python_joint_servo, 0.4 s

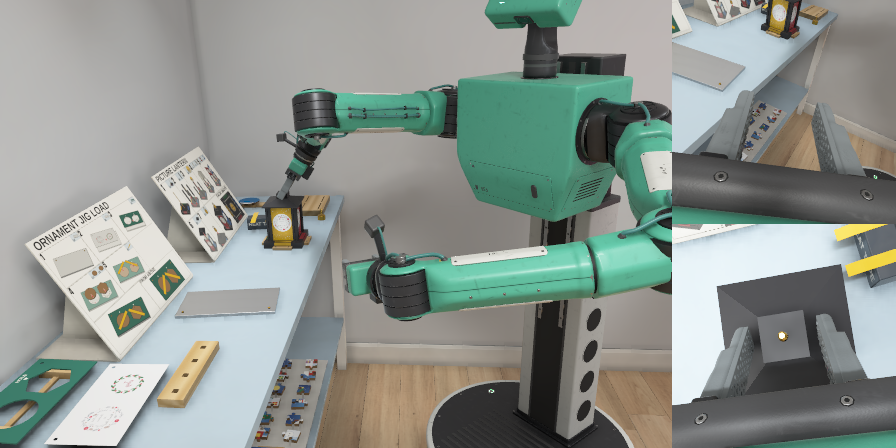R joints 98 3 106 123 128 72 -95, 371 -665 164, 41 -37 -84, -66 -75 1, 50. L joints 76 39 -88 81 -19 65 -93, 609 61 231, -30 -93 -20, -95 31 1, 47. Torso joints 627. Base. Camera 1156 821 637, -52 -79 -33, -83 56 -5
right.servo_j([1.702, 0.050, 1.852, 2.141, 2.232, 1.249, -1.663])
right.gripper.move(0.050)
left.servo_j([1.327, 0.684, -1.528, 1.414, -0.326, 1.128, -1.630])
left.gripper.move(0.047)
torso.move(0.627)
base.move(0.000, 0.000, 0.000)

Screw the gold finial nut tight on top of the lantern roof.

right.servo_j([1.764, 0.053, 1.787, 2.152, 2.139, 1.271, -1.659])
